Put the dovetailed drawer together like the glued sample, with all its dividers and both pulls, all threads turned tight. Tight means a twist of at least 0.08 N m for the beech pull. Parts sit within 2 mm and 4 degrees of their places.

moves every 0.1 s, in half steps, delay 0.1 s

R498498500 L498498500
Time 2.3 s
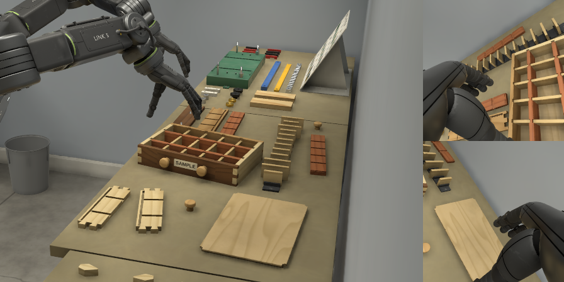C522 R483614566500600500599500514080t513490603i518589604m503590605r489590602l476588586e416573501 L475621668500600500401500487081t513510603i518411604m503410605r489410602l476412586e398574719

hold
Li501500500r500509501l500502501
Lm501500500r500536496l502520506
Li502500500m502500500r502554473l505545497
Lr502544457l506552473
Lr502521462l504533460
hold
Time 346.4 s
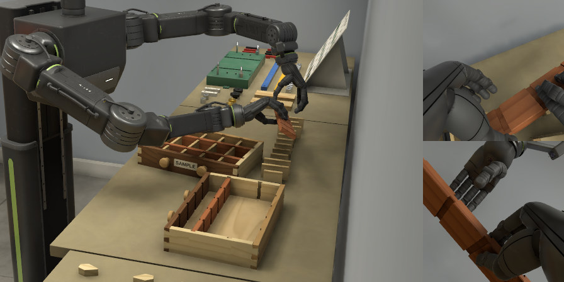C522 R555646651589545493545416532005t517528604i518547606m508545605r490541602l478540592e451634593 L559640670461587469408465517058t513496604i518426605m503425606r489424602l477420590e507597748

R465500393513516538500e472460419 L465496543509536474500l500503501
R461502383513516542500t500539476m497488493l499501500e468450415 L461498543509538472500l500502501
R461502379513516544500e466442417 L461500543509538472500
R461502377513518544500e464438423 L461500543509538472500
R461502377513518544500i497473485m501492496e464434431 L461500543509538472500
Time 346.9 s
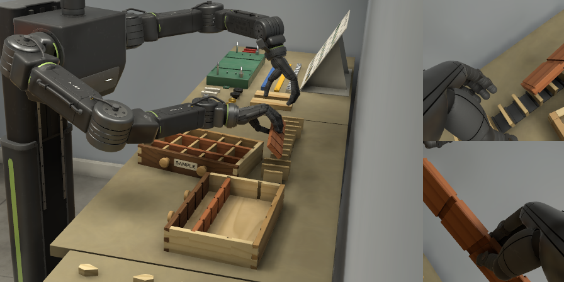C522 R548647629574567489568429519004t516528604i518547606m503544605r490541602l477540592e445626577 L553639679473595483409480537058t513496604i517425605m503425605r489424602l477423591e501598758

R461502377513518546500m502494497l500499500 L459500543509538472500
R461502377513518546500 L459500543511538472500
R461502377513518546500t500539476m501492495 L461500543509536474500
R461502377513518544500e465434459 L465500539509534476500
R463504377515518544500 L471500533507528480500
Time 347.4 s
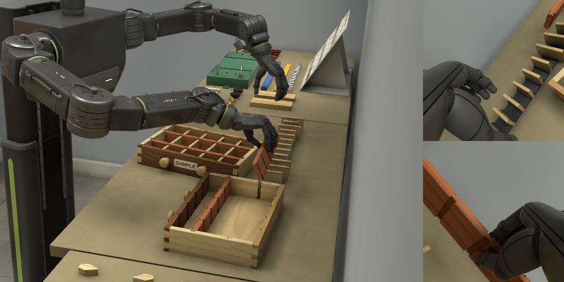C522 R540649604548587488588453504005t516528604i518547606m503545605r490542602l477540592e437613564 L546640688490599495420494560058t513496604i517425605m503425605r489424602l477423591e492600768

R463504375515520544500 L477500525506522486500
R463506377515520544500t499538476m501492496l500501500 L484500514504514492500
R463508379513518544500
R467512391513516540500 L494498502
R472520409511514534500
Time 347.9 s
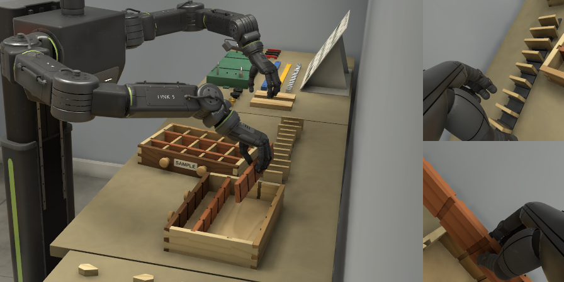C522 R532651579517598493598482488005t515528604i518547606m503545605r490542602l477541592e431603558 L543640693499600500429500571058t513496604i517425605m503425605r489424602l477423591e486601773

R478524435509510524500t499538477r501494497l501499499
R485526460504506516500
R489520480
R494512492
hold
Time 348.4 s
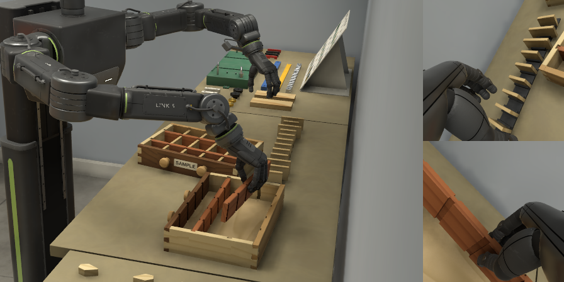C522 R528656566500600498598500481005t515528604i518547606m503545605r490542602l477541591e431604558 L542640693499600500429499571058t513496604i517425605m503425605r489424602l477423591e486601773

hold
hold
R496500500500498498500
R496502498500494494500e494500496
R494506496502488490500t498538477i497472484
R494510496502484488500
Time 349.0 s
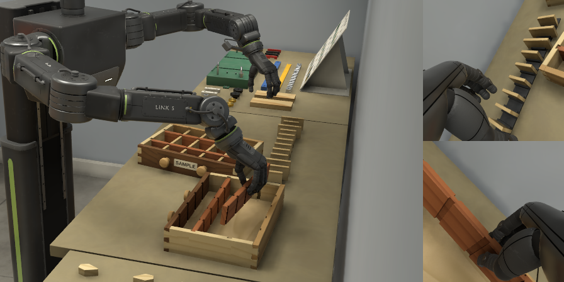C522 R528657565501600498598499482005t515528604i518547606m503545605r490542602l477541591e430604557 L542640693499600500429499571058t513496604i517425605m503425605r489424602l477423591e486601773

R494510496502484488500
R494508496502486490500
hold
hold
hold
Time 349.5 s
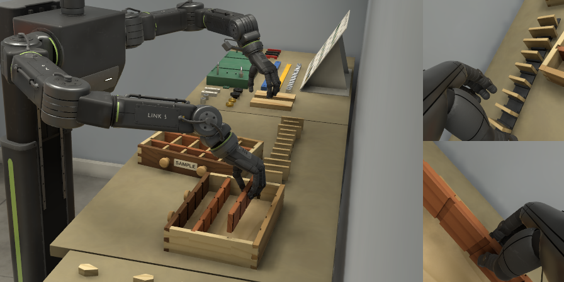C522 R528659565508600499599492492005t515528604i518547606m503545605r490542602l477541591e427606555 L542640693499600500429499571058t513496604i517425605m503425605r489424602l477423591e486601773

hold
R498502502500500498500t497538477i497472483
R498504502
R496506502
R496506502
R496506500
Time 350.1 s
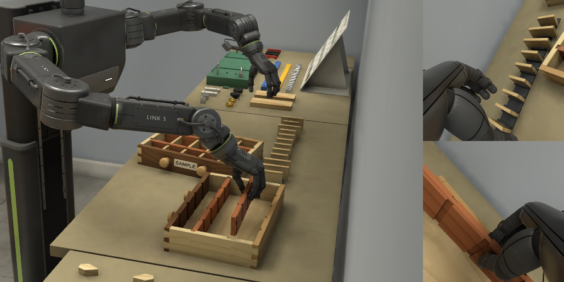C522 R528660565509600499599491492005t514528604i518546606m503545605r490543602l477541591e427607555 L542640693499600500429499571058t513496604i517425605m503425605r489424602l477423591e486601773

R498506500
R498504500
R498504500502498500500
R498504498
R498506498504500500500
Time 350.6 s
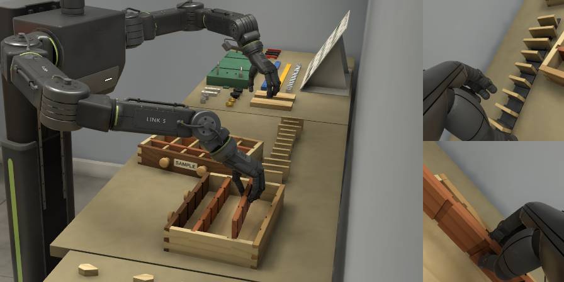C522 R528661565509600500599491493005t514528604i518546606m503545605r490543602l476541591e427608555 L542640693499600500429499571058t513496604i517425605m503425605r489424602l477423591e486601773

hold
R496506500
hold
R494506500500502500500
hold
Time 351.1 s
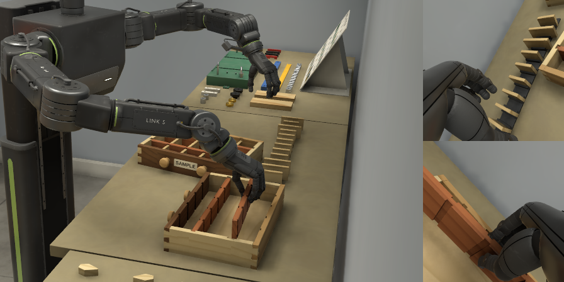C522 R528661565509600501599491493005t514528604i518546606m503545605r490543602l477541591e427608555 L542640693499600500429499571058t513496604i517425605m503425605r489424602l477423591e486601773

R496506498500500500500
hold
hold
hold
hold
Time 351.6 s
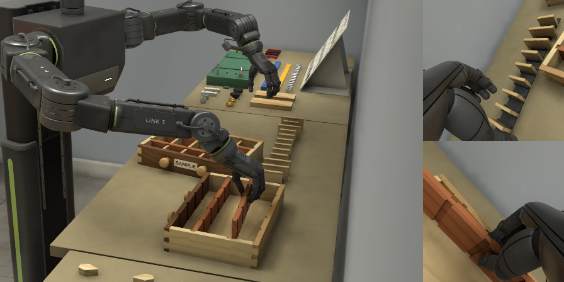C522 R528661565509600501599491492005t514528604i518546606m503545605r490543602l477541591e427608555 L542640693499600500429499571058t513496604i517425605m503425605r489424602l477423591e486601773

R496502500
R496500500
R496496500
R498492500
R498488500
R498486500
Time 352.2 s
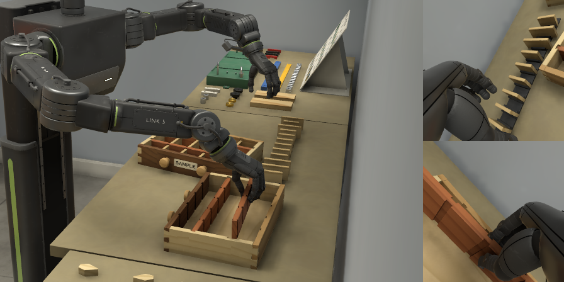C522 R528661565509600501599491492005t513527604i518546606m503545605r490543602l477541591e427608555 L542640693499600500429499571058t513496604i517425605m503425605r489424602l477423591e486601773

hold
Rt497539477i497473484m501493496r501493496l502499500
hold
hold
R496496500500502500500
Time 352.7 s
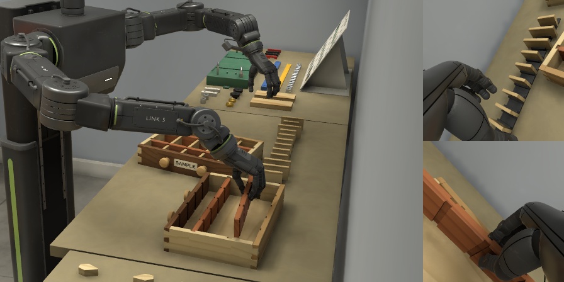C522 R528659565509600501599491492005t513527604i518546606m502545605r490543602l477542592e427607555 L542640693499600500429499571058t513496604i517425605m503425605r489424602l477423591e486601773

R498496500498504502500
R498496500498508504500
R500498500498512506500
R498498502498512506500
hold
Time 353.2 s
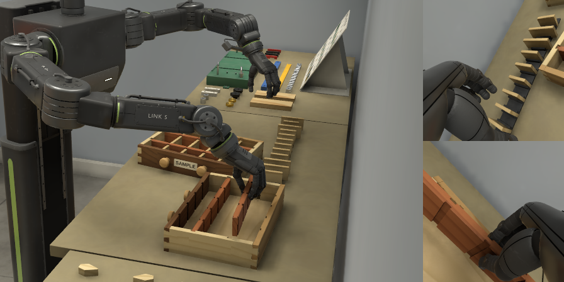C522 R528659565507600500599493488005t512527604i518546606m502545605r490543602l477542592e428607555 L542640693499600500429499571058t513496604i517425605m503425605r489424602l477423591e486601773

R496498500498506504500
R498498500
hold
hold
hold
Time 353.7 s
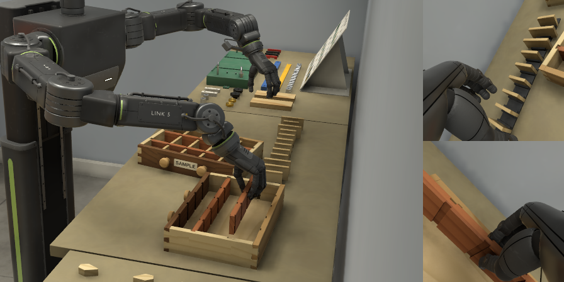C522 R528659565505600499599495484005t512527604i518546606m502545605r490543602l477542592e429606556 L542640693499600500429499571058t513496604i517425605m503425605r489424602l477423591e486601773

hold
R496498500500502500500t499539477m502493497l501498499
R496498500500504502500
hold
R498498502
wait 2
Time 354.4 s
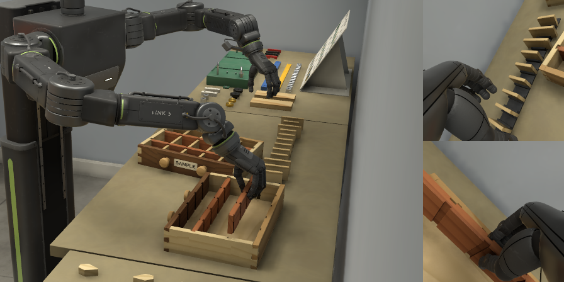C522 R528659565504600499598496483005t512527604i518546606m504545605r490543602l476542592e429606557 L542640693499600500429499571058t513496604i517425605m503425605r489424602l477423591e486601773

hold
R496500498
R496502498
R496506498
R498506500t500538478
R498506500
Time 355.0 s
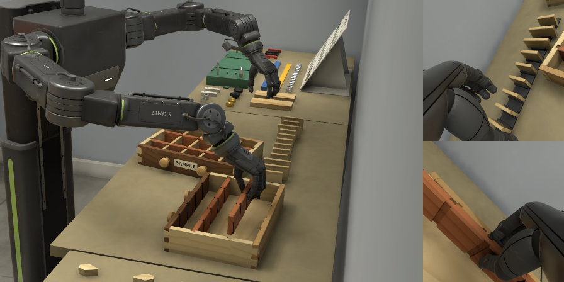C522 R528660565503600499598496483005t512527604i518546606m504545605r490543602l476542592e429606557 L542640693499600500429499571058t513496604i517425605m503425605r489424602l477423591e486601773

R498506502
R498506500
hold
R498504498502500500500
R496502498
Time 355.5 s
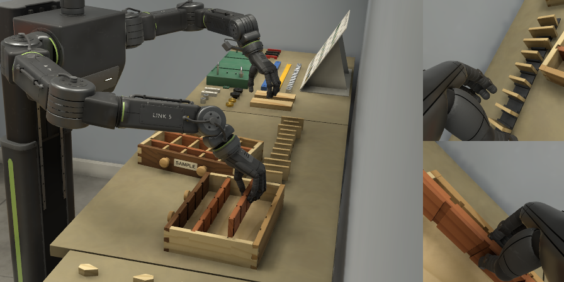C522 R528661565503600499598496483005t513527604i518546606m504545605r490543602l476542592e430607557 L542640693499600500429499571058t513496604i517425605m503425605r489424602l477423591e486601773

R496502498
R496500498502502500500
R494500500
hold
R496498500
